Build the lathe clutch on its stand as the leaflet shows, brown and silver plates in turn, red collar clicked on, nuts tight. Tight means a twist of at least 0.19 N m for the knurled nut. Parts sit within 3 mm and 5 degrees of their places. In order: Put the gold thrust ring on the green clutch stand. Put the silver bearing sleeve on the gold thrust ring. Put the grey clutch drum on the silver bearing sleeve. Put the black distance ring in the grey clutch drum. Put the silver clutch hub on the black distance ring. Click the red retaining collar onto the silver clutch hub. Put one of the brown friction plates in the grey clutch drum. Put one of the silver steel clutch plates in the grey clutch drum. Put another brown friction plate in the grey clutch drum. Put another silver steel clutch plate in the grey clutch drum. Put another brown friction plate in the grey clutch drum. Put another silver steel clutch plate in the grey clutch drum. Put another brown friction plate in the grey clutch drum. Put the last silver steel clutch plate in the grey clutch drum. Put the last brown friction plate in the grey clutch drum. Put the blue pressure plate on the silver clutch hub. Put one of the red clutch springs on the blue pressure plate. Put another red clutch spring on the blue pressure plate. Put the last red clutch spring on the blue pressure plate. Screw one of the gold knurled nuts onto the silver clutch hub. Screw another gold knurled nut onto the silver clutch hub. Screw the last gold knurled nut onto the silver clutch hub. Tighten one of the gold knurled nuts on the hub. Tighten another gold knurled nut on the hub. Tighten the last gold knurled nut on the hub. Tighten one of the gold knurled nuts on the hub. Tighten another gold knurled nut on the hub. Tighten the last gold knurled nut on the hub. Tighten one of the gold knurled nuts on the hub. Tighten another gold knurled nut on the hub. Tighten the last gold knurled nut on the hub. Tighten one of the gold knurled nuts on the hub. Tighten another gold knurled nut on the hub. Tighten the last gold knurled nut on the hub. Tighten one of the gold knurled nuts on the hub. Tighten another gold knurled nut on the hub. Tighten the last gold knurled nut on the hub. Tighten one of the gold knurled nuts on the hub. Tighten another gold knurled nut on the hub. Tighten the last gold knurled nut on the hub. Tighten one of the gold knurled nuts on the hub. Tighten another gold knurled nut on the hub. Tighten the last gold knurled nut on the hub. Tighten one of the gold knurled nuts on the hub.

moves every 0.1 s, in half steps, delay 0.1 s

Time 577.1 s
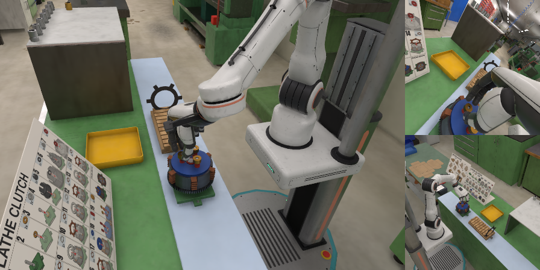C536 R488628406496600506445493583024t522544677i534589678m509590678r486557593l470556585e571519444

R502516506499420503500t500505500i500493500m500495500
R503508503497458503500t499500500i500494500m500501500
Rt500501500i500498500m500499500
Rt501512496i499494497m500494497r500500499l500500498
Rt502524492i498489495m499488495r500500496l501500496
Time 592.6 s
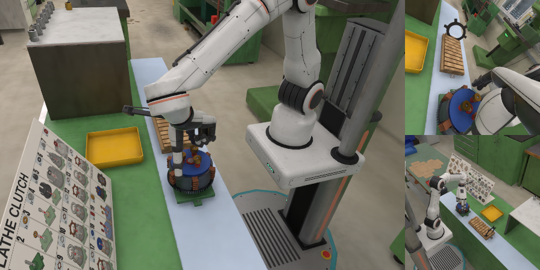C536 R493634408508600495531502595136t521484675i533648677m509649678r486557594l470556584e555525436

R502514506
R501518504
R501520502
R500520500
R500516500
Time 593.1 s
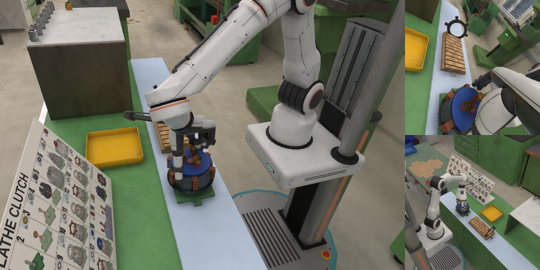C536 R493638408508600495531502595136t521484675i533648677m509649678r486557594l470556584e554526435

R500512500
hold
hold
Rt500508502i500497501m500496501
Rt500511502i500495501m500494501
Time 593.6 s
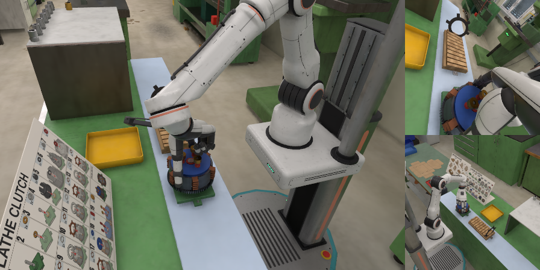C536 R493641408508600495531502595136t521484675i533648677m509649678r486557594l470556584e553527434

R501500502t500509501i500496501m500495500
Rt500505500i500501500m500496500
Rt500501501i500501500m500501500
Rt501514503i500495502m500495501r500500498l501500499
Rt501529503i500486504m500487501r500500496l501501496
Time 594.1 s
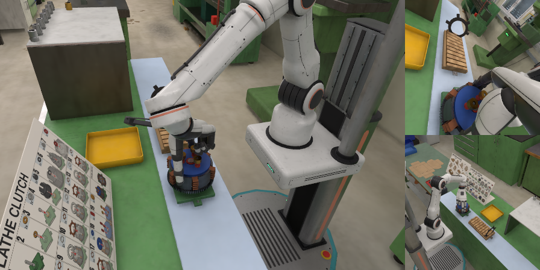C536 R493641408508600496531502595131t521493676i533646678m509645678r486557594l470556584e553527434

Rt501539501i499480504m500480500r500500496
Rt501537501r500500496l501501496
Rr500500496l501501497
Rr500500496l500501497
Rm500483500r500501496l500500497
